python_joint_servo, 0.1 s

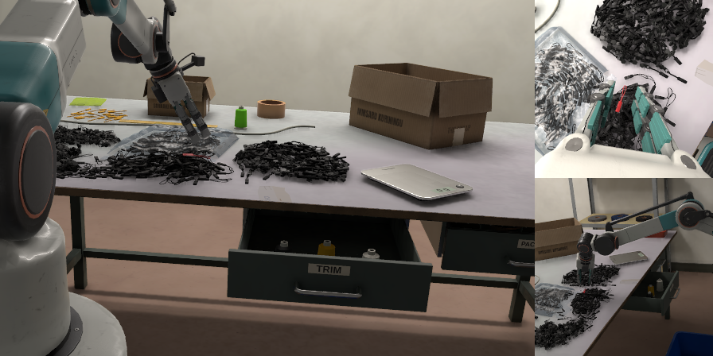R joints -3 66 108 -25 72 -104, 961 -46 241, 33 -39 -86, -90 -40 -17, 40. Torso joints 22. Camera -476 -296 584, 95 5 -30, 6 -100 5
arm.servo_j([-0.059, 1.146, 1.889, -0.440, 1.254, -1.814])
arm.gripper.move(0.040)
torso.move(0.022)

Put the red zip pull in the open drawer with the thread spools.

arm.servo_j([-0.056, 1.159, 1.886, -0.434, 1.248, -1.815])
